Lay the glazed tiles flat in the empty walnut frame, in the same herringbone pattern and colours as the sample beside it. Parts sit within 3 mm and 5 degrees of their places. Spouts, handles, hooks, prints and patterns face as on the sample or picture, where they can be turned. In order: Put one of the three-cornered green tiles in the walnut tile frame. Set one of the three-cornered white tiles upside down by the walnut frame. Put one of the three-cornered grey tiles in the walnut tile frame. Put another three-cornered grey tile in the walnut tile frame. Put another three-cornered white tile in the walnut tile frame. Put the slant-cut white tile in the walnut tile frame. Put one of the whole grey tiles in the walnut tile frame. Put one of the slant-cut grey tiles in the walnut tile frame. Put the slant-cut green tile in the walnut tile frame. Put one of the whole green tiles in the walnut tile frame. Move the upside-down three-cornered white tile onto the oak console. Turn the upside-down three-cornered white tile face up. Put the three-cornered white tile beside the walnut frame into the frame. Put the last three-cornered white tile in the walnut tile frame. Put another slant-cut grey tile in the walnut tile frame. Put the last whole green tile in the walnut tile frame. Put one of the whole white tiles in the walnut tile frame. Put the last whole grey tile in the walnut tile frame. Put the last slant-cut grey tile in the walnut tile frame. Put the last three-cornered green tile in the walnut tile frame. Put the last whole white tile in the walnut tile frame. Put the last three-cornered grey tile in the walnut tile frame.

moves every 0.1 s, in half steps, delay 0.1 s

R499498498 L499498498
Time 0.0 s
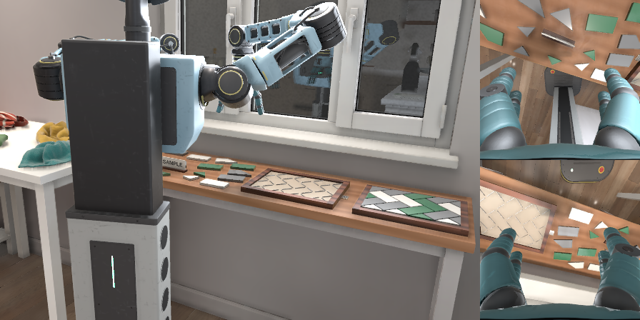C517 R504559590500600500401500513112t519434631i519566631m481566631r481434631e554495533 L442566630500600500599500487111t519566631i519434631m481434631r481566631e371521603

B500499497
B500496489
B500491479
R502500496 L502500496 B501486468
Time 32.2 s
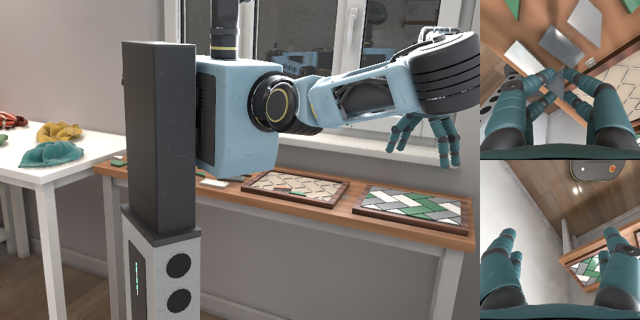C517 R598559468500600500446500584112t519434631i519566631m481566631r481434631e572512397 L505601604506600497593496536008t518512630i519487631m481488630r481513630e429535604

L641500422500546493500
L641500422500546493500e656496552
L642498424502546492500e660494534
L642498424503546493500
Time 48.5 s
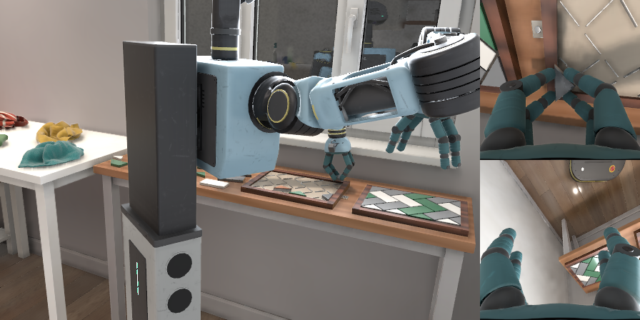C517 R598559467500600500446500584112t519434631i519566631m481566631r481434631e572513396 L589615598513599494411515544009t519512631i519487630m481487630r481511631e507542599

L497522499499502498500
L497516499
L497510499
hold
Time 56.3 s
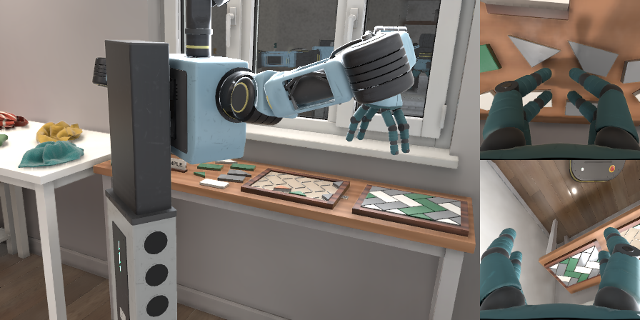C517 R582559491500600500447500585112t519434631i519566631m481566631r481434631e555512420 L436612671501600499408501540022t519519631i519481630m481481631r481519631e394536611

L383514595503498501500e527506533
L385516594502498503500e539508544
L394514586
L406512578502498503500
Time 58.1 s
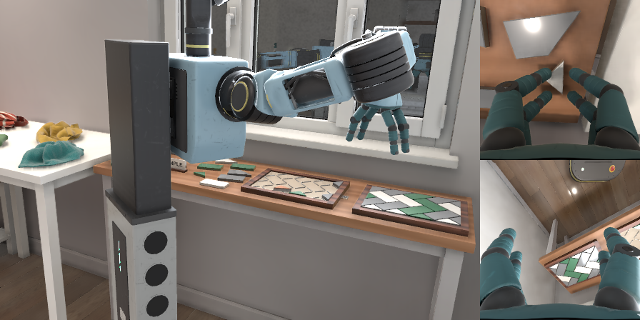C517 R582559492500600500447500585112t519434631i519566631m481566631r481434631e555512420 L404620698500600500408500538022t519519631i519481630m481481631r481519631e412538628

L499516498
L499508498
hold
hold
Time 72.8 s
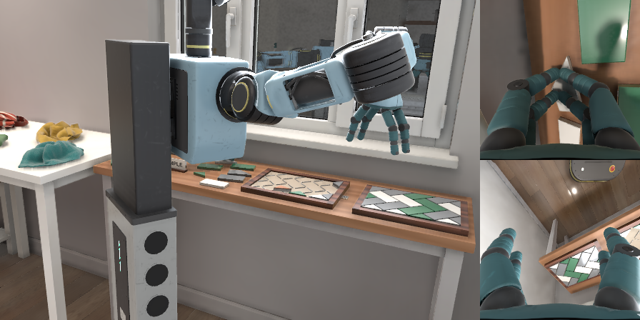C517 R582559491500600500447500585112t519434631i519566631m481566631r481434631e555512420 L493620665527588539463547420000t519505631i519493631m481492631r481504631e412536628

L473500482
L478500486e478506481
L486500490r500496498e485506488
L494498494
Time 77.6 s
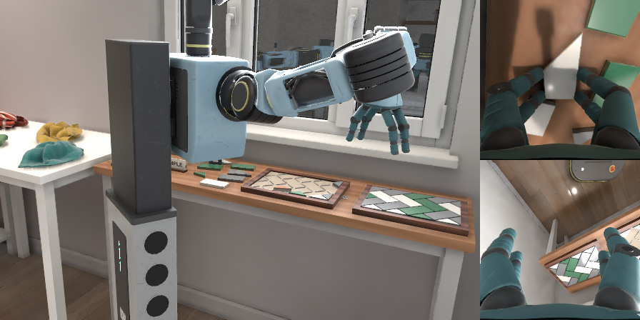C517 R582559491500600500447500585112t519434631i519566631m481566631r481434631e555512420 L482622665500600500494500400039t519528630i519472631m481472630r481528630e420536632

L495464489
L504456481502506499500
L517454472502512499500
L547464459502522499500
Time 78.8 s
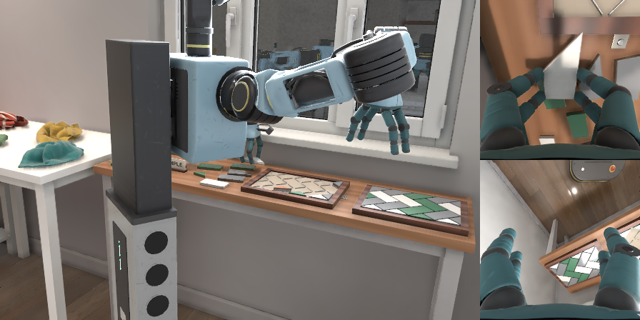C517 R582559491500600500447500585112t519434631i519566631m481566631r481434631e555512420 L520613637505600503450505414039t519528630i519472631m481472630r481528630e445534639

L625498403504540495500
L627498405504540495500
L627498405504540495500e631502472
L625498406504540495500e632502459
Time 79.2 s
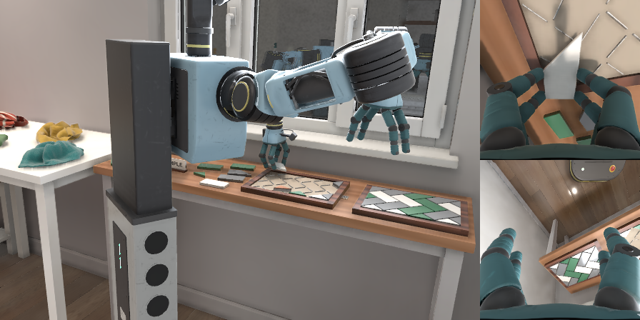C517 R582559491500600500447500585112t519434631i519566631m481566631r481434631e555512420 L542614620507600503431507428039t519528630i519472631m481472630r481528630e467535636

L625496403506540494500e627504448
L624496405506540494500e622506437
L622498406506540494500
L613498414506538494500
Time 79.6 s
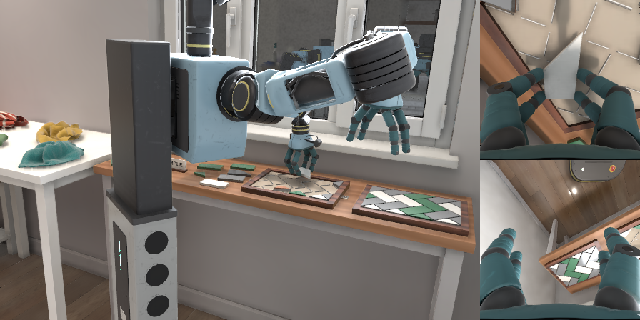C517 R582559491500600500447500585112t519434631i519566631m481566631r481434631e555512420 L564613604510599504416511447039t519528630i519472631m481472630r481528630e489535626

L601496425506538494500
L576496444504532495500
L549496462505524497500
L525498483
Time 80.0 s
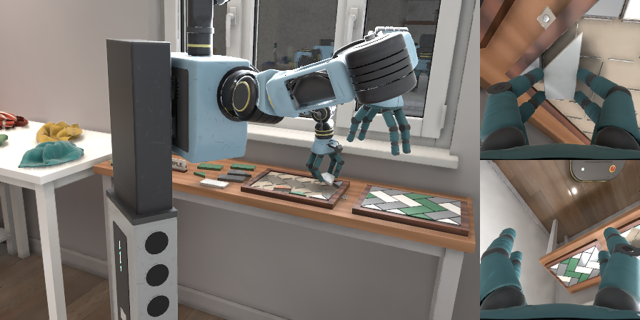C517 R582559491500600500447500585112t519434631i519566631m481566631r481434631e555512420 L579613593513599505407514465039t519528630i519472631m481472630r481528630e502538615

L510498493
hold
L498498501499500498500
hold
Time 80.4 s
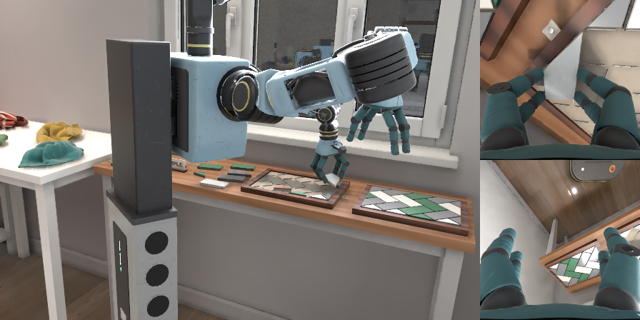C517 R582559491500600500447500585112t519434631i519566631m481566631r481434631e555512420 L580613592513599506407515467039t519528630i519472630m481472630r481528630e503538613

hold
L498506501
L497516502
L497522502499502498500
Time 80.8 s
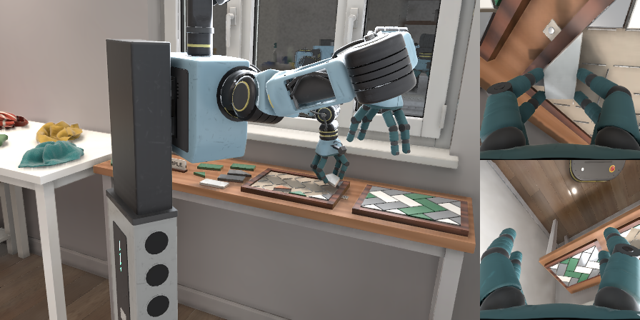C517 R582559491500600500447500585112t519434631i519566631m481566631r481434631e555512420 L580614592514599505407515467039t519528630i519472631m481472630r481528630e503538613

L496524501
L497520499
L497514499
hold
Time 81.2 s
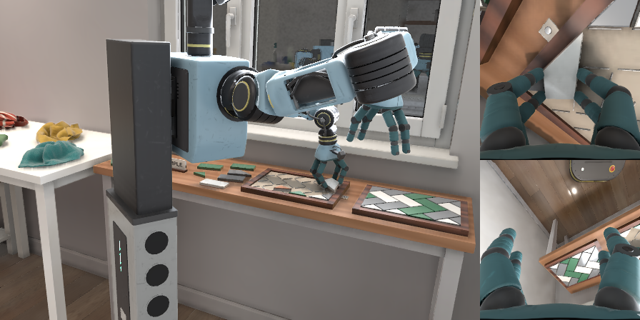C517 R582559491500600500447500585112t519434631i519566631m481566631r481434631e555512420 L580618592514599505407515467039t519528630i519472631m481472630r481528630e503540613

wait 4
L497500502
hold
L495498503
L496498501
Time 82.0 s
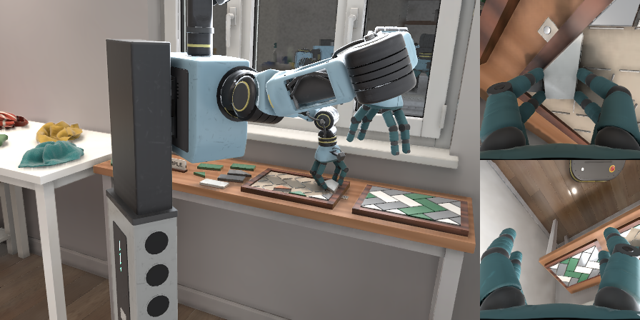C517 R582559491500600500447500585112t519434631i519566631m481566631r481434631e555512420 L580619592514599505407515468039t519528630i519472630m481472630r481528630e503541613

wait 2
Lt500496499i500506499m500506499r500494499
Lt500501500i500501500m500501500r500501500
Lt500502500i500498500m500498500r500502500
Lt500503500i500496500m500496500r500503500
Li500497500m500497500
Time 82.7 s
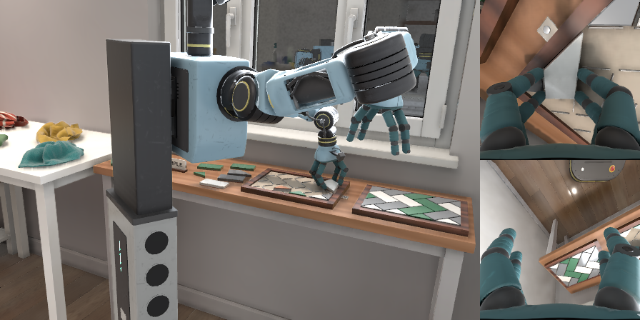C517 R582559491500600500447500585112t519434631i519566631m481566631r481434631e555512420 L580618592514599505407515468043t519530630i519471631m481471631r481530631e503541613

Li500497500r500502500
Lt500501500m500498500r500502500
hold
hold
Lt500501501
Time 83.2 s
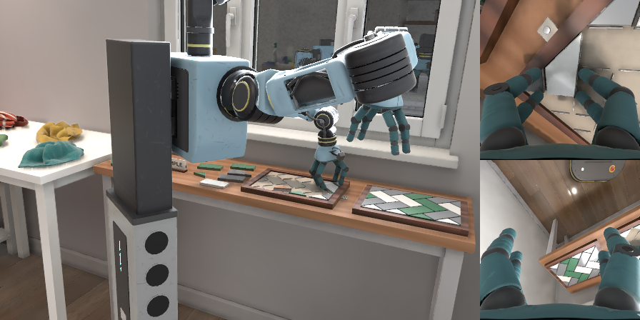C517 R582559491500600500447500585112t519434631i519566631m481566631r481434631e555512420 L580618592514599505407515468049t519533631i519468631m481467631r481532631e503541613

Lm500499501
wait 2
L498492501t500501500i500499501r500501501
L496484501500498500500
L483470504498492501500
L468462510497484502500i500499500
L437466518495472503500
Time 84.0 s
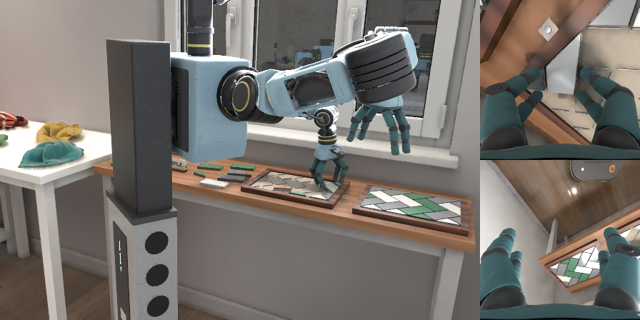C517 R582559491500600500447500585112t519434631i519566631m481566631r481434631e555512420 L579615592514599505407515465051t519534631i519467631m481466631r481533631e501538615

L409480525493462504500
L378490534493456504500
L360496539492452506500
L349498541492452506500
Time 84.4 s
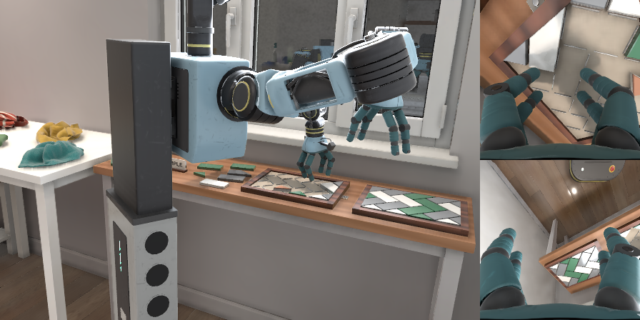C517 R582559491500600500447500585112t519434631i519566631m481566631r481434631e555512420 L563612597511599504417512445051t519534631i519466631m481466631r481534631e488535627

L345500542493450507500
L344500540493450507500
L344500540494450509500
L344504540494450509500
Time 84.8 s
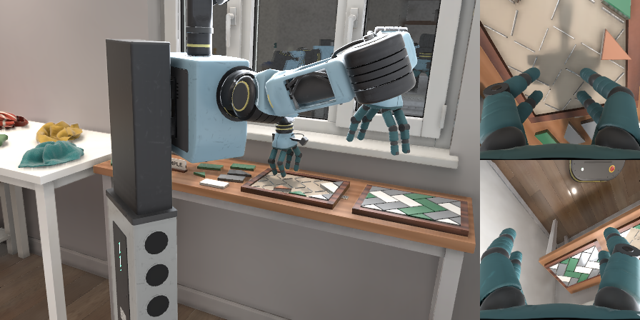C517 R582559491500600500447500585112t519434631i519566631m481566631r481434631e555512420 L537612604508600503436507423051t519534631i519466631m481466631r481534631e465533637

L347510541494450509500
L359516537494450509500
L374520532497454509500
L403520524498462508500
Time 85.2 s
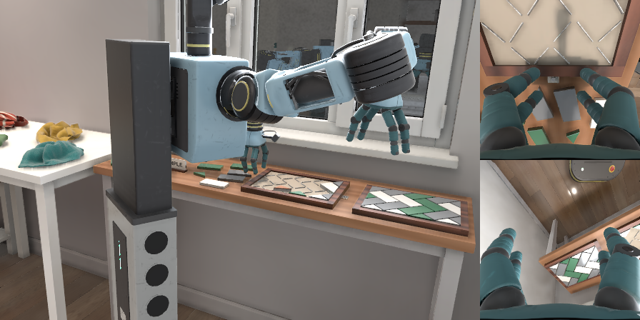C517 R582559491500600500447500585112t519434631i519566631m481566631r481434631e555512420 L510614611503600501464502407051t519534631i519466631m481466631r481534631e440535638

L434518516499470506500
L464510507499482506500
hold
L496500501
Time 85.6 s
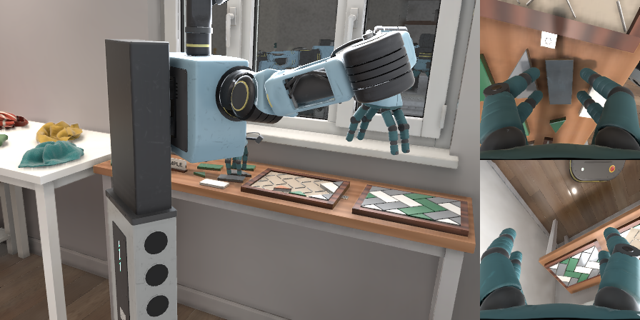C517 R582559491500600500447500585112t519434631i519566631m481566631r481434631e555512420 L501616614501600500477500403051t519534631i519466631m481466631r481534631e433536637

L498500501500500500500
hold
L497500499
L499502498
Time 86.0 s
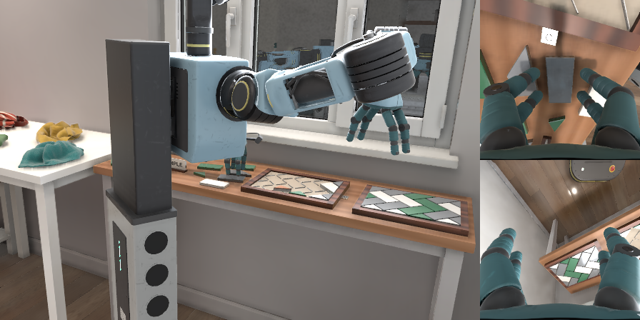C517 R582559491500600500447500585112t519434631i519566631m481566631r481434631e555512420 L501616614500600500477500403051t519534631i519466631m481466631r481534631e432536637

L499512498
L497522499
L498530501
L498530501
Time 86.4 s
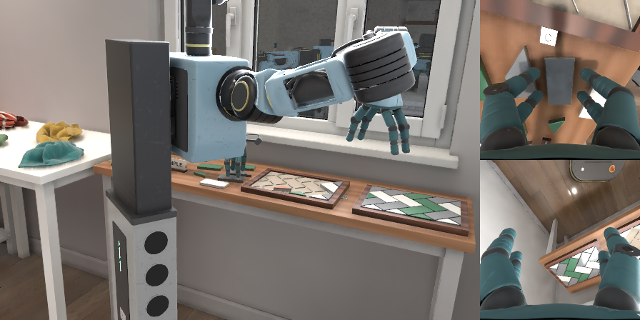C517 R582559491500600500447500585112t519434631i519566631m481566631r481434631e555512420 L501619614500600500477500403051t519534631i519466631m481466631r481534631e433537637

L497526499
L497518499
L499510498
hold
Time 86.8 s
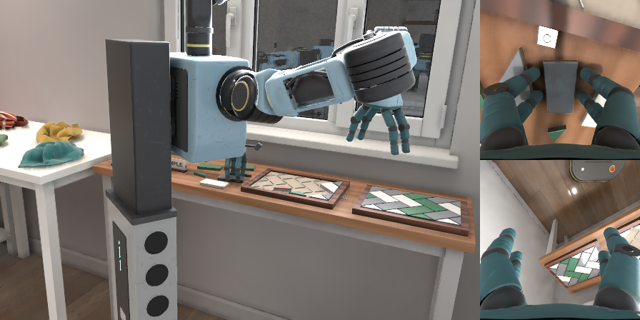C517 R582559491500600500447500585112t519434631i519566631m481566631r481434631e555512420 L501623614500600500477500403051t519534631i519466631m481466631r481534631e435537637

hold
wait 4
L499500498500498500500
hold
hold
